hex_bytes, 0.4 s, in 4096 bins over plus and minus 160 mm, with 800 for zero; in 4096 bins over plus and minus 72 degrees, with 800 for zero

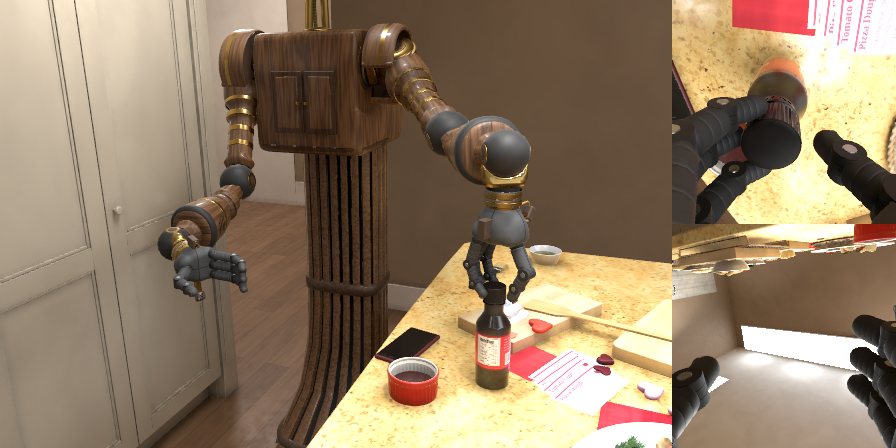R -249 452 1101, 57 9 -82, 82 -1 57, 89, tips 0 -54 145, 23 53 147, 0 53 147, -23 53 147. L 267 410 946, 0 100 0, 62 0 -79, 46, tips 0 30 145, 23 -20 147, 0 -34 146, -23 -14 146. Camera 597, -1 29 96, 100 3 0

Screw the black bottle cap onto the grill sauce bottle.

8017EA7F58028008004A58008008008008008008008008008008008007E07FC7FB8008008027638008198018007878058007D180480078D804
